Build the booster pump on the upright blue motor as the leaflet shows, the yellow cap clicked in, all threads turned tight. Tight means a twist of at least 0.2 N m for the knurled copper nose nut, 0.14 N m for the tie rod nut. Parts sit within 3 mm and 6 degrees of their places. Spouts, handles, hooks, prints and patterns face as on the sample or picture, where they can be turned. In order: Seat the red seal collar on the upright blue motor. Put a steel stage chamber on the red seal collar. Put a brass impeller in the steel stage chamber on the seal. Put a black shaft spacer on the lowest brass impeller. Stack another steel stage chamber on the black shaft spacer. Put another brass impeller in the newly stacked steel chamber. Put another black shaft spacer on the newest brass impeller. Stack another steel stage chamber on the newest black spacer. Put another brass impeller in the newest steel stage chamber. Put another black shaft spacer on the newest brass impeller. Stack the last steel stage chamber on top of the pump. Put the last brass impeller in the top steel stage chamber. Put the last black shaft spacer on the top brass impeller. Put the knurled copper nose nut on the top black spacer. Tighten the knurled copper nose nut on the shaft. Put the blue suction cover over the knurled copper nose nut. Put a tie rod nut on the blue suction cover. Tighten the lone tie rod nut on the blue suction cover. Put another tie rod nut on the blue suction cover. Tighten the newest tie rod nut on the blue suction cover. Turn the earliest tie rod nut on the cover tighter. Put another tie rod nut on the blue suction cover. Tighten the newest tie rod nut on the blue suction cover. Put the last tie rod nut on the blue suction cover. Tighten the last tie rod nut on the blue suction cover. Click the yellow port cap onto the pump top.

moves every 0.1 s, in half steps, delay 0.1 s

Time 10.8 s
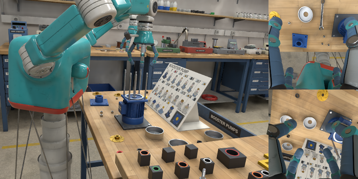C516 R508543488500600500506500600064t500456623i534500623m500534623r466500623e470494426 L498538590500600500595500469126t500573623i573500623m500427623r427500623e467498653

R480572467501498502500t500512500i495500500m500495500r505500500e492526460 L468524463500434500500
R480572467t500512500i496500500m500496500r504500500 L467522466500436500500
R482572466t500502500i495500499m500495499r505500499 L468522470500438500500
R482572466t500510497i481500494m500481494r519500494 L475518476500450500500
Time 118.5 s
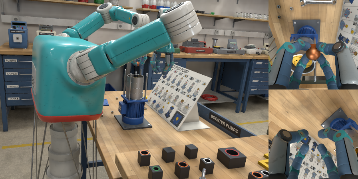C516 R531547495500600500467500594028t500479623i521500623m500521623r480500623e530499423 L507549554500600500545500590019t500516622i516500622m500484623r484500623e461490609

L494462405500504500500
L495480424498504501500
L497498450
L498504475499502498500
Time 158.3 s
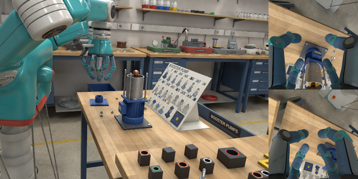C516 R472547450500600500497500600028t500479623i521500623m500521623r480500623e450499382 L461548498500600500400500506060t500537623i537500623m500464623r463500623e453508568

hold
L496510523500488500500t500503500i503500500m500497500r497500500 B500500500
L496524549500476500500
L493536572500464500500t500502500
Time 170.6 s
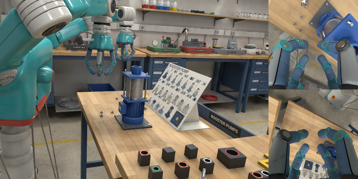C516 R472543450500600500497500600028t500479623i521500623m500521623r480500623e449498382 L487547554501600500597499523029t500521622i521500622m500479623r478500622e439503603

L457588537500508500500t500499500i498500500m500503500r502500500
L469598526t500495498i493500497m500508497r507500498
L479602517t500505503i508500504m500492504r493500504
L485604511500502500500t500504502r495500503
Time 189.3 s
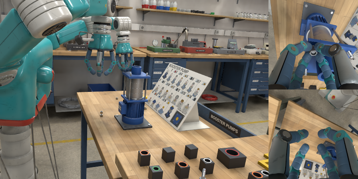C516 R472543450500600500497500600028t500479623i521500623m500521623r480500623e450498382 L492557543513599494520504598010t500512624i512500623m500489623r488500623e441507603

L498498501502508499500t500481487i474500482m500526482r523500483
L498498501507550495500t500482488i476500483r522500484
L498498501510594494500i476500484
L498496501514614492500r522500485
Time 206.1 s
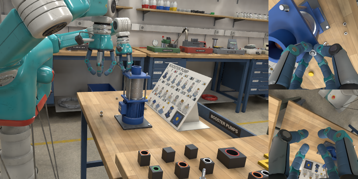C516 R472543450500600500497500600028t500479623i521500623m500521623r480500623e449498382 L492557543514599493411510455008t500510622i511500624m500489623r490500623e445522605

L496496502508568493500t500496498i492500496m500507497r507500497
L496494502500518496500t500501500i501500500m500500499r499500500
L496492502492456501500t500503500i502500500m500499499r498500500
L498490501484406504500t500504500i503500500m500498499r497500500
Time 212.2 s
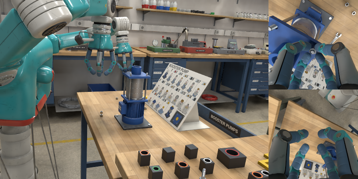C516 R472543450500600500497500600028t500479623i521500623m500521623r480500623e449498382 L492556543517598492401516495016t500514622i515500623m500484623r485500622e445523606

Li504500500
L497494499t500502501
L497482499
L500466500501500502500
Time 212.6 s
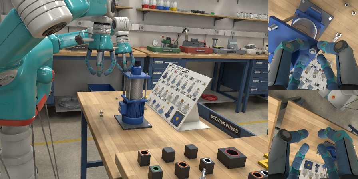C516 R472543450500600500497500600028t500479623i521500623m500521623r480500623e450498382 L492556543516598491401516495025t500519623i519500623m500480623r481500623e445523606

L500452500507500512500
L499446498511500521500t500501500i502500500r499500500e512452456
L501452497511500521500e508446456
L499464498509500516500t500501500m500499499e503454464
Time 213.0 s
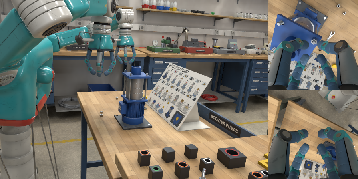C516 R472543450500600500497500600028t500479623i521500623m500521623r480500623e450498382 L492546543506600497400506495026t500520623i520500623m500480623r480500623e447517600

L498480501506500508500m500499499r499500500
L498492501m500499500
hold
L498498501500500500500
hold
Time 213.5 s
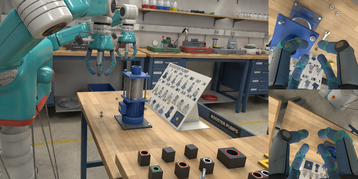C516 R472543450500600500497500600028t500479623i521500623m500521623r480500623e450498382 L492543543500600500400500495028t500520623i521500623m500479623r479500623e447511595

B500500505
B499500513
B497500525
B496501535
R496496502 B496502543
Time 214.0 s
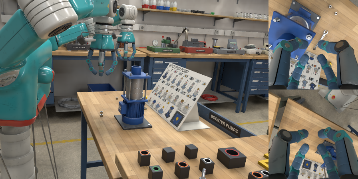C516 R473543453500600500494500600028t500479623i521500623m500521623r480500623e453498384 L490543546500600500400500492028t500520623i521500623m500479623r479500623e443511597

R501498502 L499498503 B495503551
B494504559
B494506567
R498498501 B494508572
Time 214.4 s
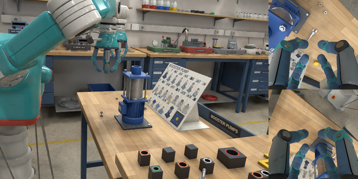C516 R476543465500600500480500598028t500479623i521500623m500521623r480500623e466498394 L479543560500600500402500478028t500520623i521500623m500479623r479500623e426511604

L501498502 B493510579
R501498502 B492512584
B492515587
B492517590
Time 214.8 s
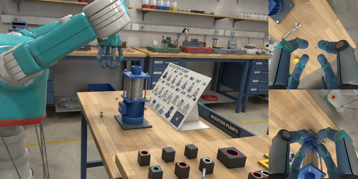C516 R478543483500600500460500592028t500479623i521500623m500521623r480500623e482498412 L462543577500600500409500459028t500520623i521500623m500479623r479500623e401511609

B492520593
L498498501 B493522594
B495525594
B497527592
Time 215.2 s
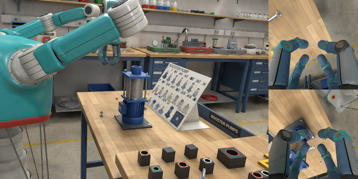C516 R475543502500600500442500581028t500479623i521500623m500521623r480500623e495498434 L439543590500600500420500440028t500520623i521500623m500479623r479500623e372511608

R499498503 B498529582
B499532568
B499534557
L500498500 B499536546
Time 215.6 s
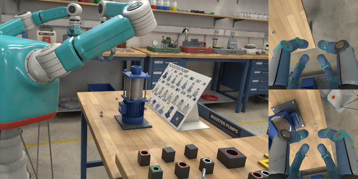C516 R468543525500600500423500564028t500479623i521500623m500521623r480500623e505498465 L411543601500600500438500422028t500520623i521500623m500479623r479500623e341511601

L502498499 B500538537
B500539529
R500498500 B501541512
R502498495 L503498497
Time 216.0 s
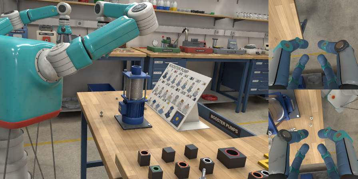C516 R464543534500600499417500556028t500479623i521500623m500521623r480500623e507498476 L401543604500600500445500416028t500520623i521500623m500479623r479500623e332511598

B508542498
B520543494
B533542484
L507504508 B543541480
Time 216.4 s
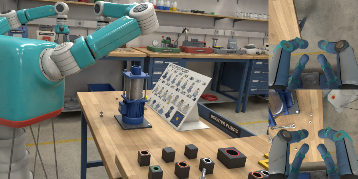C516 R464542540500600500415500553028t500479623i521500623m500521623r480500623e509498485 L397542607501600501449501414028t500520623i521500623m500479623r479500623e330511600

B552540479
R498496496 B559539478
B562538478
B561537478
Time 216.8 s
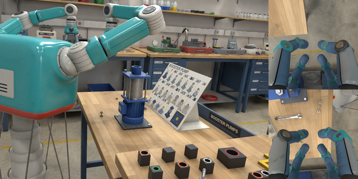C516 R474543560500600500415500552028t500479623i521500623m500521623r480500623e519498505 L407543628500600500449500414028t500520623i521500623m500479623r479500623e339511619

B557536478
B551535477
B541535477
B529534477
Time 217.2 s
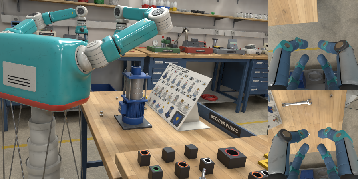C516 R484543583500600500415500552028t500479623i521500623m500521623r480500623e529498527 L417543650500600500450500414028t500520623i521500623m500479623r479500623e349511640

B516534476
L497494493 B506534473
B502534470
B500532478
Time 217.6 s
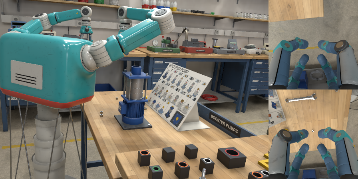C516 R489543587500600499417500555028t500479623i521500623m500521623r480500623e532498529 L424543656500600500446500416028t500520623i521500623m500479623r479500623e356511649

B500531474
B500530467
B500529460
B500527453
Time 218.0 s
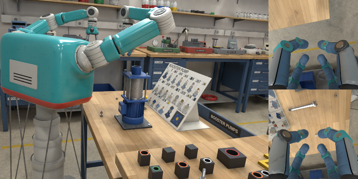C516 R492543578500600500422500563028t500479623i521500623m500521623r480500623e529498517 L435543653500600500439500421028t500520623i521500623m500479623r479500623e366511653

R500498500 L502498499 B500525447
R502498499 B500524439
B500521433
R499498498 B500519431
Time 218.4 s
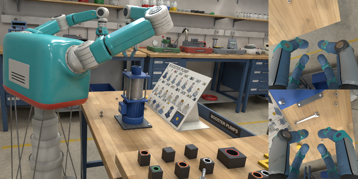C516 R496543561500600500434500575028t500479623i521500623m500521623r480500623e523498495 L452543645500600500426500432028t500520623i521500623m500479623r479500623e385511657

B501516426
R499498498 L502498499 B502514422
B503512419
B503509418
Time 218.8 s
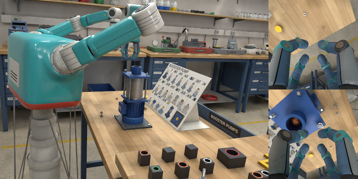C516 R497543539500600500452500588028t500479623i521500623m500521623r480500623e509498469 L473543631500600500413500450028t500520623i521500623m500479623r479500623e409511657

R500498500 B503506419
B503504421
R502498499 B504501425
B504499429
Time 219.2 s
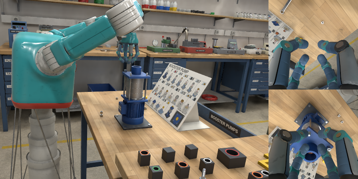C516 R493543514500600500476500597028t500479623i521500623m500521623r480500623e483498441 L494543609500600500403500475028t500520623i521500623m500479623r479500623e442511650

B503496433
B502494439
B502492448
B501489456
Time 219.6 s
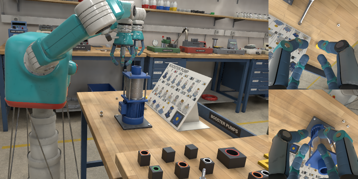C516 R488543499500600500494500600028t500479623i521500623m500521623r480500623e468498430 L505543592500600500400500492028t500520623i521500623m500479623r479500623e459511643

B501488464
L498498501 B500486472
B500485481
L494496502 B501484486
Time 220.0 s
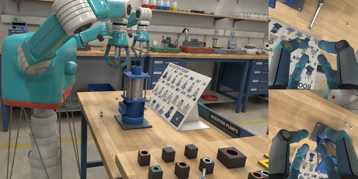C516 R484543489500600500505500600028t500479623i521500623m500521623r480500623e455498423 L511543580500600500400500503028t500520623i521500623m500479623r479500623e471511636

R497496503 L494496502
hold
R498498501 L498498501
R499498498
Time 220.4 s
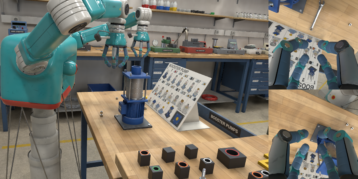C516 R482543489500600500507500600028t500479623i521500623m500521623r480500623e453498423 L511543579500600500400500505028t500520623i521500623m500479623r479500623e471511635

hold
hold
hold
hold
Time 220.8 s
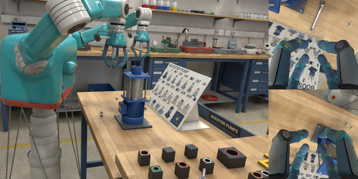C516 R482543488500600500507500600028t500479623i521500623m500521623r480500623e453498423 L511543578500600500400500505028t500520623i521500623m500479623r479500623e472511635

hold
R492516518500492500500 L490516513500486500500e489492520 B500500500
R485536538500482500500 L479538528500468500500e482494540
R476552557500474500500 L467554541500454500500
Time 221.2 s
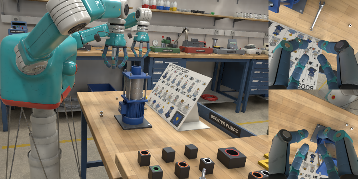C516 R481545489499600500505500600028t500479623i521500623m500521623r480500623e453498423 L510545579500600500400500501028t500520623i521500623m500479623r479500623e470510636

R481564570500468500500 L469570552500442500500
R482574577500464500500 L467582557500438500500
R475570575502464499500 L462576555500438500500
R472570574502466499500e551522568 L459574553498436501500
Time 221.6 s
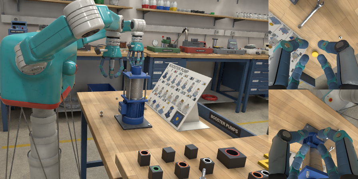C516 R477559503499600499483500598028t500479623i521500623m500521623r480500623e463502433 L504560589500600500407500462028t500520623i521500623m500479623r479500623e465514650

R476574573502468499500e548524575 L464576554500436500500
R478576572500468500500 L464578554500438500500
R476574568500468500500 L463576552500438500500
R476574568501468497500 L463576552500438500500
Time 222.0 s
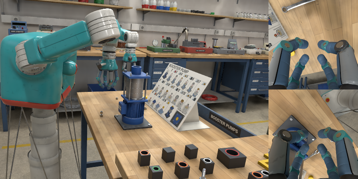C516 R473575520499600500458500591028t500479623i521500623m500521623r480500623e475507449 L496577601500600500435500424028t500520623i521500623m500479623r479500623e458520662

R475578566502468499500 L465578551500438500500
R478580563500470500500 L466578553500438500500
R481582560502472499500e516552582 L466576553500438500500
R480584558502474499500 L463574552500438500500
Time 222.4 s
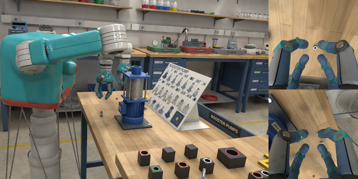C516 R468595536500600499436500577028t500479623i521500623m500521623r480500623e483521471 L488597614500600500483500402028t500520623i521500623m500479623r479500623e447528673

R482580551502476499500 L464570549500442500500
R487566538502482499500 L473556539500454500500
R490548523499488498500 L481538527500468500500
R496524510499494498500 L490518513500482500500
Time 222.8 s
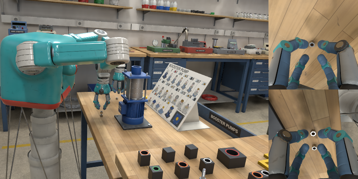C516 R465612546500600500424500565028t500479623i521500623m500521623r480500623e484532483 L482612624500600500522500402028t500520623i521500623m500479623r479500623e441533678

R497506503 L495504504
hold
hold
R501506502500488500500
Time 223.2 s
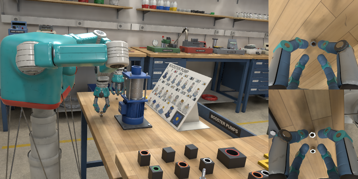C516 R464614547500600500423500564028t500479623i521500623m500521623r480500623e484533483 L481613625500600500527500404028t500520623i521500623m500479623r479500623e441533678

R501514502500474500500
R501520502500468500500
R499524503500468500500t500504500i496500500m500496500r504500500
R498524501500478500500t500505500i495500500
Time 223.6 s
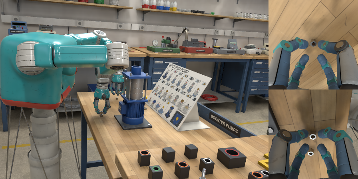C516 R465617547500600500414500551028t500479623i521500623m500521623r480500623e484535484 L481613625500600500527500404028t500520623i521500623m500479623r479500623e441533678

R500518500t500505500m500496500r505500500
R500508500t500505500i495500500m500495500r505500500
Rt500505500i495500500m500495500r505500500
R497498499t500505500i495500500m500495500r505500500
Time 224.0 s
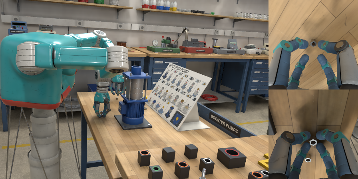C516 R465621548500600500410500543017t500485623i515500623m500516623r485500623e484538485 L481613625500600500526500404028t500520623i521500623m500479623r479500623e441533678

Rt500505500i495500500m500495500r505500500
Rt500505500i494500500m500495500r505500500
Rt500503498i495500497m500495497r505500497
Rt500507495i488500493m500488493r512500493
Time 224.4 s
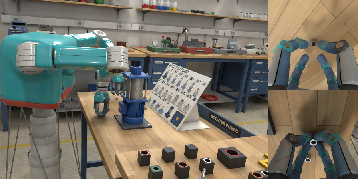C516 R465621548500600500410500543010t500489624i512500624m500513624r488500624e484538485 L481613625500600500526500404028t500520623i521500623m500479623r479500623e441533678

Rt500512492i482500488m500482488r518500488
hold
Rm500484490
R498484501
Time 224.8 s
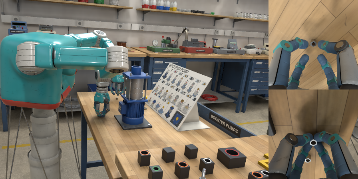C516 R465621547500600500410500543008t500490623i511500623m500511622r489500623e484538485 L481613625500600500526500404028t500520623i521500623m500479623r479500623e441533678

R498458501m500484491r516500490
R500430500e499452492
R502406499e498438486
R502394499501498502500e494432479
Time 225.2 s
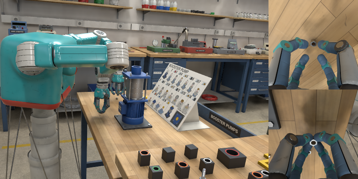C516 R465613548500600500410500543008t500490623i511500623m500511622r489500622e484532484 L481613625500600500526500404028t500520623i521500623m500479623r479500623e441533678

R506392500
R507392497500496500500
R512390497500494500500
R517392493500492500500
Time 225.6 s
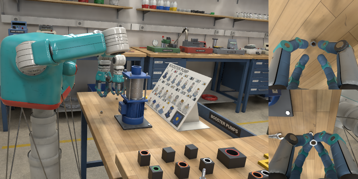C516 R466590547500600500409500541008t500490623i511500623m500511622r489500622e482518479 L481613625500600500526500404028t500520623i521500623m500479623r479500623e441533678

R523394493500490500500
R527396491500488500500e483450479
R530398490500484500500
R539398489500480500500
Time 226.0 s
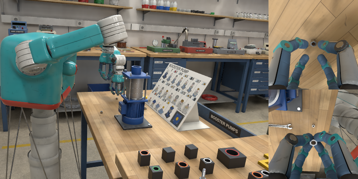C516 R471568545500600500406500534008t500490623i511500623m500511622r489500622e479508474 L481613625500600500526500404028t500520623i521500623m500479623r479500623e441533678

R546404486500478500500
R555408482500476500500
R563416479499472498500
R570424476499466498500e493486499
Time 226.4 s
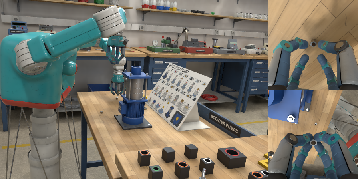C516 R483544541500600501401499516008t500490623i511500623m500511622r489500622e476501470 L481613625500600500526500404028t500520623i521500623m500479623r479500623e441533678

R578434474500462500500e495490504
R586452471500458500500e499498507
R593470468499454498500e496492512
R595492468499454498500e501504513
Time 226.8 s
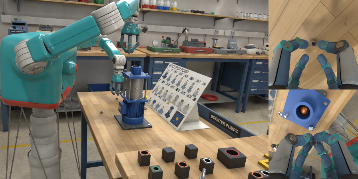C516 R498533536499600500400499491008t500490623i511500623m500511622r489500622e475500471 L481613625500600500526500404028t500520623i521500623m500479623r479500623e441533678

R589518470501456497500e514524514
R570540476499466498500e516532507
R540544486499480498500
R513532495500490500500
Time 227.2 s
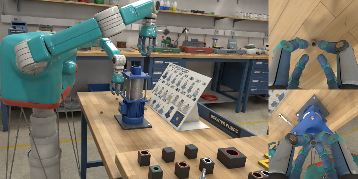C516 R518537530499600500409499460008t500490623i511500623m500511622r489500622e478505473 L481613625500600500526500404028t500520623i521500623m500479623r479500623e441533678

R501514497
hold
R498498501501500497500
hold
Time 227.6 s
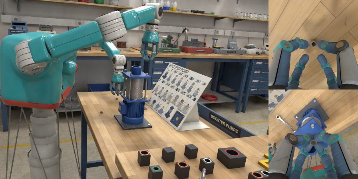C516 R519541529499600500410499457008t500490623i511500623m500511622r489500622e478506473 L481613625500600500526500404028t500520623i521500623m500479623r479500623e441533678

hold
R498512501
R496528502t500512493i483499489r516499491
R498540501
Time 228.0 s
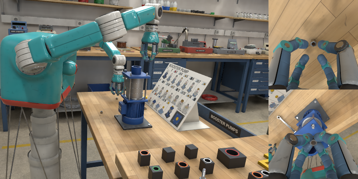C516 R519543530500600500410500457008t500490623i511500623m500511622r489500622e479508471 L481613625500600500526500404028t500520623i521500623m500479623r479500623e441533678

R498542501
R496538502
R496528502
R498514501
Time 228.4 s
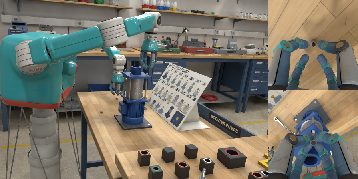C516 R519552530500600500410500457008t500490623i511500622m500511622r489500623e480512470 L481613625500600500526500404028t500520623i521500623m500479623r479500623e441533678

hold
R497498499
hold
hold
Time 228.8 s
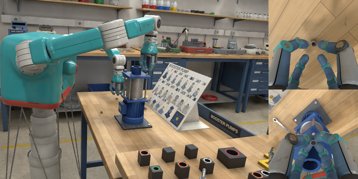C516 R519553530500600500410500457008t500490623i511500622m500511622r489500623e481513469 L481613625500600500526500404028t500520623i521500623m500479623r479500623e441533678

R498500501
R498504501
R498508501
R498508501
